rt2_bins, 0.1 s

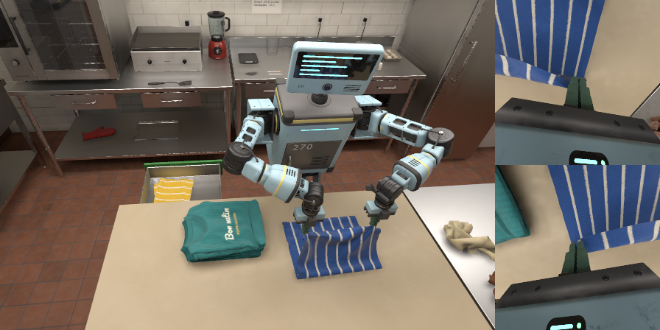R 463 -115 992, 2 -1 -100, -2 100 -1, 2. L 460 180 993, 2 0 -100, -1 100 0, 2. Base. Camera 1169 -465 2004, -74 11 -67, 12 99 3

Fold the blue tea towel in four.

0 121 128 123 128 129 128 255 121 128 122 128 129 128 255 128 128 128
